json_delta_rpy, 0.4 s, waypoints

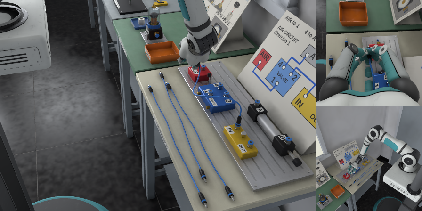R 625 211 125, 18 71 -68, 59 -63 -50, 7, tips 0 -11 143, 10 -3 143, 7 8 143, -9 8 144, -10 -4 143. Base. Camera 206 -770 771, 22 74 -64, 96 -29 0

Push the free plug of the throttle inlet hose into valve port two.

{"arm": {"position": {"x": 19.7, "y": -54.9, "z": 18.1}, "rotation": {"roll": -21.8, "pitch": 2.8, "yaw": 14.3}, "grip": 0.18, "thumb": {"thumb_x": 0.0, "thumb_y": 25.0, "thumb_z": -20.2}, "index": {"index_x": -35.7, "index_y": 11.6, "index_z": -35.8}, "middle": {"middle_x": -21.9, "middle_y": -28.4, "middle_z": -33.3}, "ring": {"ring_x": 24.0, "ring_y": -29.7, "ring_z": -35.8}, "little": {"little_x": 33.3, "little_y": 11.9, "little_z": -32.3}}}
